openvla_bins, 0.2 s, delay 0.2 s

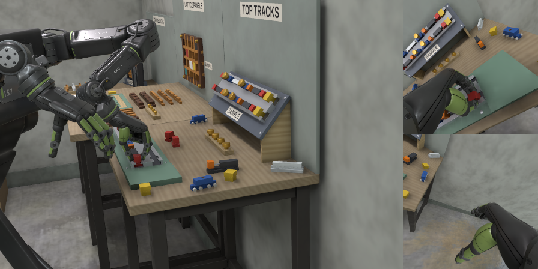R -243 33 1053, 6 96 29, 100 -4 -7, 96, tips 15 -12 123, 21 106 124, 4 106 125, -13 107 122, -28 104 102. L -186 61 1511, 9 95 28, -96 16 -24, 14, tips 14 -30 124, 23 -60 126, 6 -60 126, -10 -43 56, -22 -42 51. Base. Camera 516, -6 -96 -28

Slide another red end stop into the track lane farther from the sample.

128 128 128 128 128 128 255 128 128 128 128 128 128 128 128 128 128 128 128 128 128 128 126 126 135 128 128 128 0 128 128 128 128 128 128 128 128 128 128 128 128 128 128 128 128 128 128
